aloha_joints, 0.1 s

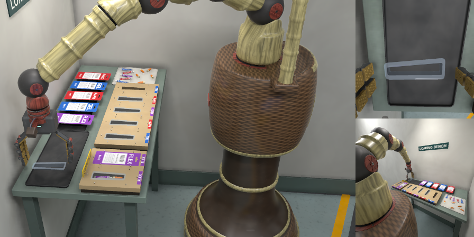R joints -28 63 19 43 0 55 116, 730 375 34, -1 0 -100, -100 -3 1, 126. Torso joints 237. Camera 339 1397 871, -1 -84 -54, -100 -1 3
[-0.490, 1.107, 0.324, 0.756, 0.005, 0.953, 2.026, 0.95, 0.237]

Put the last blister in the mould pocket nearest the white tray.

[-0.490, 1.122, 0.326, 0.749, 0.005, 0.939, 2.026, 0.91, 0.237]
